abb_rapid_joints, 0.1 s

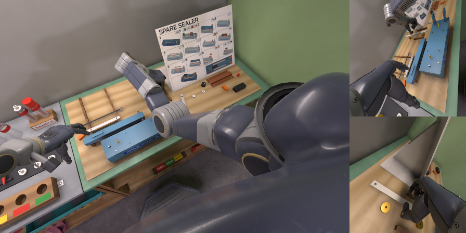R joints -16 53 18 32 -51 -89 99, 614 -226 40, 0 0 -100, 0 -100 0, 15, tips 17 26 107, 17 68 108, 6 43 75, -10 40 66, -21 39 59. L joints 71 66 -101 111 65 -52 -2, 432 169 135, 0 0 -100, -71 70 0, 94, tips 15 8 124, 24 -101 126, 6 -101 125, -10 -40 66, -21 -39 59. Torso joints 619. Base. Head -30 60. Camera 92 -32 683, 43 -25 -87, -50 -87 0
T_ROB_R: MoveAbsJ [-15.7,52.8,17.6,32.0,-50.6,-88.7,99.0], vmax, fine, tool0;
T_ROB_R: g_MoveTo 15.3;
T_ROB_R: Set_thumb [16.8,25.6,106.5];
T_ROB_R: Set_index [17.4,68.5,108.0];
T_ROB_R: Set_middle [6.0,43.4,74.6];
T_ROB_R: Set_ring [-9.8,40.2,66.1];
T_ROB_R: Set_little [-21.3,39.3,59.5];
T_ROB_L: MoveAbsJ [70.9,65.8,-101.2,111.2,64.9,-51.8,-2.5], vmax, fine, tool0;
T_ROB_L: g_MoveTo 94.4;
T_ROB_L: Set_thumb [14.9,8.1,124.3];
T_ROB_L: Set_index [23.7,-101.4,125.6];
T_ROB_L: Set_middle [6.4,-101.3,125.3];
T_ROB_L: Set_ring [-10.2,-40.2,66.1];
T_ROB_L: Set_little [-21.3,-39.1,59.4];
Set_torso [618.5];
Set_base [0.0,0.0,0.0];
Set_head [-30.0,59.9];

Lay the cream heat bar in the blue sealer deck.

T_ROB_R: MoveAbsJ [-14.8,53.4,17.2,26.5,-50.7,-85.1,102.4], vmax, fine, tool0;
T_ROB_R: g_MoveTo 15.9;
T_ROB_R: Set_thumb [17.2,24.7,106.0];
T_ROB_R: Set_index [17.4,68.6,108.0];
T_ROB_R: Set_middle [6.4,43.4,74.4];
T_ROB_R: Set_ring [-9.8,39.5,66.0];
T_ROB_R: Set_little [-21.1,39.3,59.6];
T_ROB_L: Set_thumb [15.0,8.4,124.3];
T_ROB_L: Set_index [23.6,-101.0,125.5];
T_ROB_L: Set_middle [6.3,-101.6,125.2];
T_ROB_L: Set_ring [-10.2,-40.1,65.9];
T_ROB_L: Set_little [-21.4,-39.5,59.1];
Set_base [0.0,-0.2,0.0];
